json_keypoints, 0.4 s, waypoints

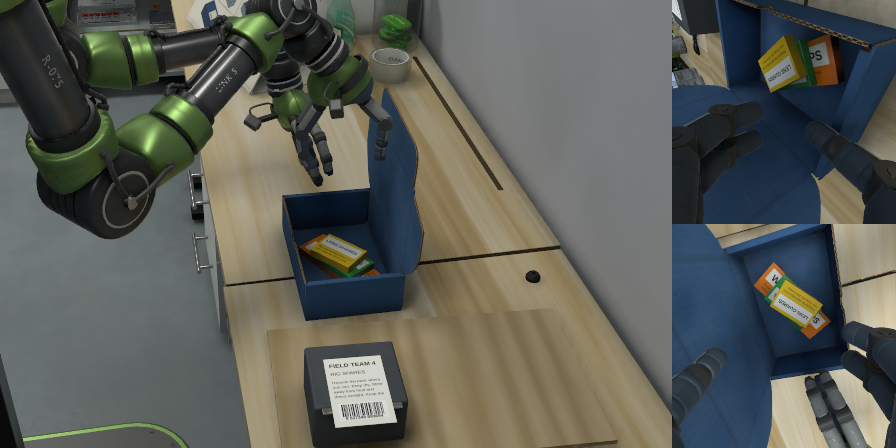R 493 41 231, 9 -3 -100, -98 19 -9, 84, tips 0 -51 145, 12 50 147, -12 50 147. L 480 161 122, 24 -74 -63, 1 65 -76, 30, tips 0 24 145, 12 -23 147, -12 -23 146. Base. Camera 224 -1031 922, 19 78 -60, 98 -21 3
{"right": {"points": [481.7, 44.6, 350.8, 543.5, 31.5, 236.3, 441.9, 50.8, 226.4], "thumb": [0.0, -51.1, 145.3], "index": [11.5, 49.7, 147.0], "middle": [-11.5, 49.8, 146.9]}, "left": {"points": [451.3, 249.8, 197.2, 480.7, 177.5, 102.7, 480.0, 145.0, 140.4], "thumb": [0.0, 24.0, 145.4], "index": [11.5, -22.9, 146.8], "middle": [-11.5, -22.9, 146.2]}, "base": [0.0, 0.0, 0.000]}

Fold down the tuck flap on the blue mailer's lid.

{"right": {"points": [530.0, 38.4, 427.5, 595.6, 34.8, 314.4, 492.7, 40.5, 302.2], "thumb": [0.0, -51.7, 145.3], "index": [11.5, 50.0, 147.0], "middle": [-11.5, 49.6, 146.9]}, "left": {"points": [452.6, 247.0, 196.0, 481.9, 173.9, 102.0, 481.3, 141.6, 140.3], "thumb": [0.0, 23.9, 145.1], "index": [11.5, -22.8, 146.9], "middle": [-11.5, -23.5, 146.0]}}
